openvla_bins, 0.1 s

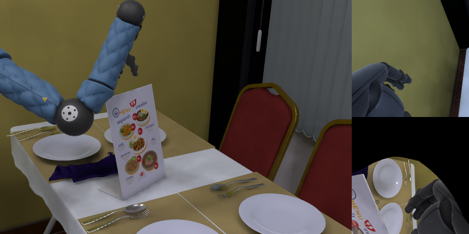R -147 -131 1356, 34 63 70, -89 -2 45, 40, tips 17 19 123, 26 75 125, 6 75 125, -15 75 121. L -635 -468 1568, -4 94 34, -18 33 -93, 96, tips 17 13 122, 29 -106 123, 6 -107 125, -18 -107 121. Camera 712, 5 -94 -35

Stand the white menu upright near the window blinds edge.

128 130 129 128 128 128 95 129 131 128 128 125 128 128 126 128 128 125 128 128 128 128 128 128 128 255 128 128 128 128 128 128 128 128 128 128 128 128
